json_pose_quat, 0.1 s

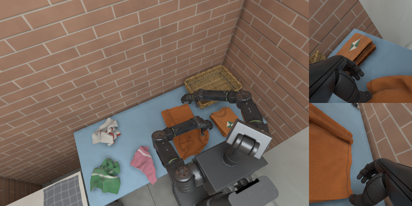R 620 -151 54, 13 -11 -98, 64 76 0, 34, tips 13 16 104, 18 63 105, 3 63 105, -11 63 102, -23 64 92. L 342 -167 57, 0 0 -100, 10 100 0, 34, tips 13 -16 105, 17 -63 105, 3 -62 105, -11 -63 102, -23 -64 91. Base. Camera -13 329 1328, 50 -16 -85, -41 -91 -7
{"right": {"position": [0.620, -0.151, 0.054], "rotation": [0.083, 0.342, 0.936, -0.029], "gripper": 0.034, "thumb": [0.013, 0.016, 0.104], "index": [0.018, 0.063, 0.105], "middle": [0.003, 0.063, 0.105], "ring": [-0.011, 0.063, 0.102], "little": [-0.023, 0.064, 0.092]}, "left": {"position": [0.342, -0.167, 0.057], "rotation": [0.002, 0.050, 0.999, -0.001], "gripper": 0.034, "thumb": [0.013, -0.016, 0.105], "index": [0.017, -0.063, 0.105], "middle": [0.003, -0.062, 0.105], "ring": [-0.011, -0.063, 0.102], "little": [-0.023, -0.064, 0.091]}, "base": [0.000, 0.000, 0.000]}

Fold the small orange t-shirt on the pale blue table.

{"right": {"position": [0.616, -0.152, 0.049], "rotation": [0.087, 0.362, 0.928, -0.029], "middle": [0.003, 0.062, 0.105], "ring": [-0.011, 0.062, 0.102]}, "left": {"position": [0.341, -0.170, 0.053], "rotation": [-0.001, 0.050, 0.999, 0.003], "middle": [0.004, -0.062, 0.105], "little": [-0.023, -0.065, 0.091]}}
